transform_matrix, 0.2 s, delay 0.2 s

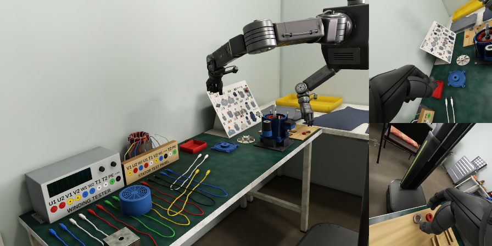R 325 -265 64, 0 0 -100, -66 76 0, 37, tips 12 15 105, 20 64 105, 5 64 105, -8 34 55, -18 33 50. L 508 321 322, 0 1 -100, -75 66 0, 0, tips 29 -54 86, 18 -35 54, 5 -34 53, -9 -32 50, -18 -31 46. Base. Camera -338 1377 627, 68 -67 -29, -72 -69 -8
right matrix: -0.755 -0.655 0.000 0.325 -0.655 0.755 -0.002 -0.265 0.001 -0.002 -1.000 0.064; gripper: 0.037; thumb: 0.012 0.015 0.105; index: 0.020 0.064 0.105; middle: 0.005 0.064 0.105; ring: -0.008 0.034 0.055; little: -0.018 0.033 0.050
left matrix: -0.659 -0.752 0.000 0.508 -0.752 0.659 0.006 0.321 -0.005 0.004 -1.000 0.322; gripper: 0.000; thumb: 0.029 -0.054 0.086; index: 0.018 -0.035 0.054; middle: 0.005 -0.034 0.053; ring: -0.009 -0.032 0.050; little: -0.018 -0.031 0.046
base: 0.000 0.000 0.000

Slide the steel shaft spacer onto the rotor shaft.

right matrix: -0.755 -0.655 0.000 0.325 -0.655 0.755 -0.002 -0.265 0.001 -0.001 -1.000 0.028; thumb: 0.012 0.014 0.104; middle: 0.005 0.065 0.105
left matrix: -0.659 -0.752 0.000 0.509 -0.752 0.659 0.006 0.321 -0.005 0.004 -1.000 0.322; thumb: 0.028 -0.055 0.086; middle: 0.005 -0.033 0.054
